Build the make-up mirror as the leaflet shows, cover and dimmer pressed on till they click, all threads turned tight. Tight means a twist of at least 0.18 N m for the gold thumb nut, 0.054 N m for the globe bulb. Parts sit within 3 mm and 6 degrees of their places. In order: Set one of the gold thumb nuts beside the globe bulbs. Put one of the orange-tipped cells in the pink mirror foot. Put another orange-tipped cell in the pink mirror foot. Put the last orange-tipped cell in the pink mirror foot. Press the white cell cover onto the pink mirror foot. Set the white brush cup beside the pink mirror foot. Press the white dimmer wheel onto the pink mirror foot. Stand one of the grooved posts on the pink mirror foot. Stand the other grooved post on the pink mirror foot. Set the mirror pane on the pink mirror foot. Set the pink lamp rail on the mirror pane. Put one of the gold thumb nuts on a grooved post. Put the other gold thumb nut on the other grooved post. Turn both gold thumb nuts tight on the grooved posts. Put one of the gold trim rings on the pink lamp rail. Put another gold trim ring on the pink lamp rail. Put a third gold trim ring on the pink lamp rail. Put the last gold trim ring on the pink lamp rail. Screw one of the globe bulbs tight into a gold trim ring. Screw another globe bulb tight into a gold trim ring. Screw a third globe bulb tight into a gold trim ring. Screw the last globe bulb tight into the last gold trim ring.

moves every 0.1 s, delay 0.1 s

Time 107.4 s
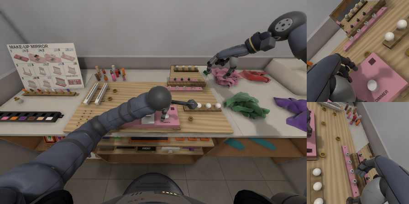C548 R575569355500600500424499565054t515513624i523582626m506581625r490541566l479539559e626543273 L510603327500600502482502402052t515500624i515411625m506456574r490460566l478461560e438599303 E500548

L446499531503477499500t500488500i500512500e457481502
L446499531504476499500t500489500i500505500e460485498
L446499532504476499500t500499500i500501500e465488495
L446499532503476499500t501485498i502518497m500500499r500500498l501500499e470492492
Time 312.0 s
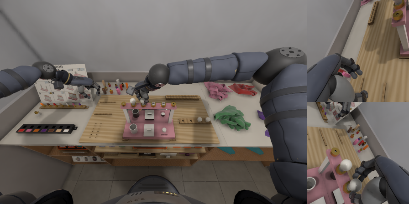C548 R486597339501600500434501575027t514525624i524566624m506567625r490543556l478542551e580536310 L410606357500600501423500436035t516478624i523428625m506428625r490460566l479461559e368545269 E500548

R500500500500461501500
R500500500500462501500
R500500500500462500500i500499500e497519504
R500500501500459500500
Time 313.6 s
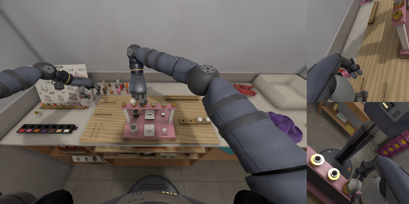C548 R486597339499600500516500401027t514525624i524566624m506568625r490543556l478542551e538549314 L410606357500600501423500436035t516478624i523428625m506428625r490460566l479461559e368545269 E500548

hold
hold
Rt501503501i500498501r500497510l501497509
hold
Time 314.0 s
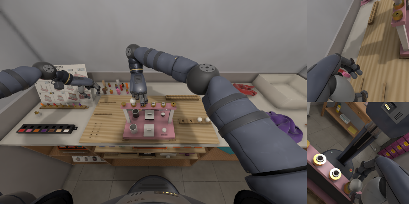C548 R486597339500600500517500401026t514526624i524566625m506568625r490541558l478540553e537548314 L410606357500600501423500436035t516478624i523428625m506428625r490460566l479461559e368545269 E500548

R500499500t501504501i500497501r500499508
Rt501502500i499499500m500498500
R500500500500501500500t501507498i499497499m500496499r500500499l500501499
R500500500500504500500t502512496i499494498m500493498r500500497l501500497
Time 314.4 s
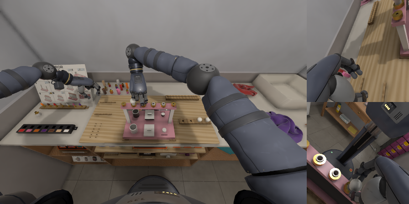C548 R486597339500600500517500401024t514527625i524565626m506567626r490540566l479539560e537548314 L410606357500600501423500436035t516478624i523428625m506428625r490460566l479461559e368545269 E500548

R500500500500517500500t501513496i499493498l501500497
R500500500500531500500t501511497r500500497l501500497e528502505
R501500500500543501500t500510498r500500497
R501500500500550501500l500500498e556499503
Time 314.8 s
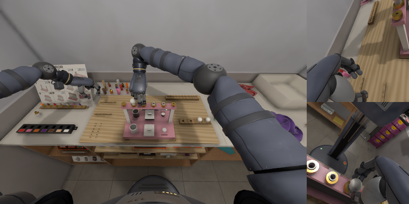C548 R486597339501600500485500401022t515529624i524565625m506566625r490540562l479539556e543549315 L410606357500600501423500436035t516478624i523428625m506428625r490460566l479461559e368545269 E500548

R500500499500553500500t500511497m500494498r500500497l500500498
R500500499500554500500t501513497i499493498m500493498l500501498
R499500500500554501500t501515496i499492498r500501497l501501498e553489492
R500500500500554501500t501513496i499493498l500501498
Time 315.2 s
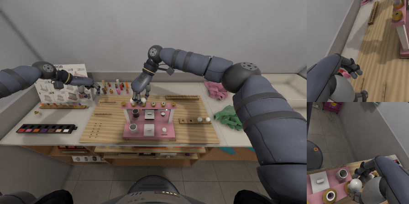C548 R486597339501600500414501449021t514529624i524564625m506566625r490540558l479540553e571546314 L410606357500600501423500436035t516478624i523428625m506428625r490460566l479461559e368545269 E500548

R499500500500551501500t501515496i498493498e534473488
R499500500500547501500i498492498m500492497r500501499l500501499e522460486
R499500501500541501500l500501499
R499500501500535501500r499501499e495452487
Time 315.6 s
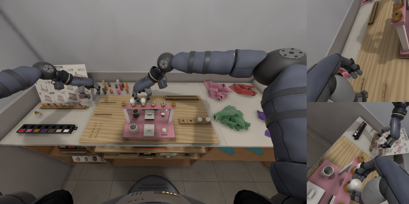C548 R486598339500600500401500515021t514529624i524564625m506566625r490541557l478541552e581531309 L410606357500600501423500436035t516478624i523428625m506428625r490460566l479461559e368545269 E500548

R499500501500532500500r499501499l500501499
R499500501500531500500t501511497i499495498m500495498
R500500500500530500500r500501499e470455483
R500500500500529500500e478474489
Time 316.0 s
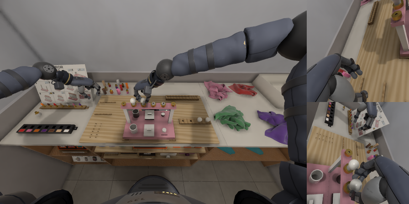C548 R486598339500600500418500557022t514529624i524564625m506566625r490542556l478542551e572510302 L410606357500600501423500436035t516478624i523428625m506428625r490460566l479461559e368545269 E500548

R500500501500528500500e489494499
R500500501500531500500e496510508
R500501501500541500500e494523515
R500500502500550501500t501512497i499494499m500494498e484528518
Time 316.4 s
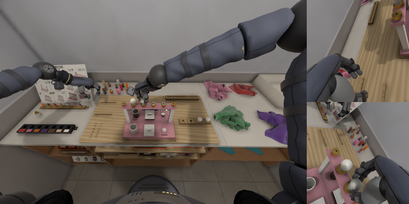C548 R486598339501600500446500584022t514529624i524565625m506566625r490543555l478542551e569510302 L410606357500600501423500436035t516478624i523428625m506428625r490460566l479461559e368545269 E500548

R500500502500554501500t501513496i499493498
R500500501500554500500t501515496i499492498m500493498
R500500501500554499500
R500500501500552499500e461520507
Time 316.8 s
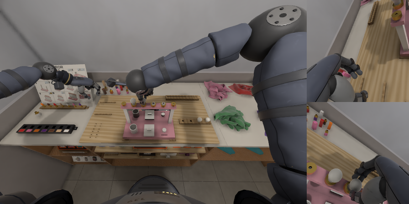C548 R485598339499600500521500598021t514529624i524564625m506566625r490543555l478542551e557517308 L410606357500600501423500436035t516478624i523428625m506428625r490460566l479461559e368545269 E500548

R501500500500544500500e474535512
R502500500500532500500e485535511
R502500500500517500500
R501500500t502514496i498494498
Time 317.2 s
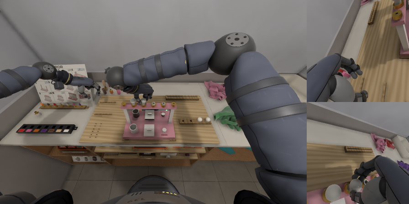C548 R485598339500600500570500571021t514528624i524564625m506565626r490543555l478542551e545528311 L410606357500600500423500436035t516478624i523428625m506428625r490460566l479461559e368545269 E500548

Rt502516495
Rt502513497i499495499m499495498
Rt502511497i499495499
hold
